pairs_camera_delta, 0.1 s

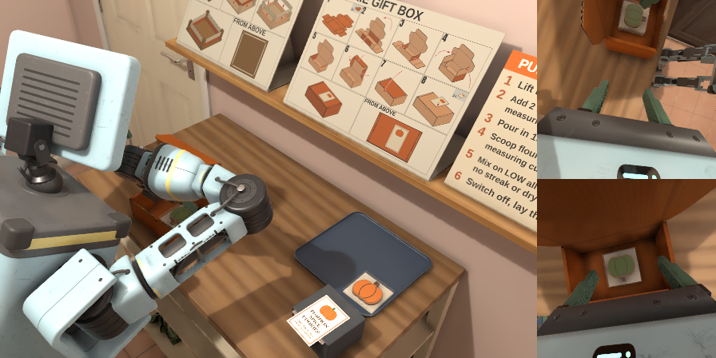R -239 52 1274, 34 41 85, 76 42 -51, 104. L -434 -114 1377, 35 88 32, -66 47 -58, 60. Base. Camera 1815, 0 -78 -63

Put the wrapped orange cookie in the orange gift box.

R: position x=+43 y=+21 z=-39 rotation rx=-2.0 ry=-0.9 rz=+1.2 | L: position x=+1 y=+0 z=+0 rotation rx=+0.0 ry=-0.1 rz=+0.1 | base forward=+0 left=+0 turn_left=+0.0
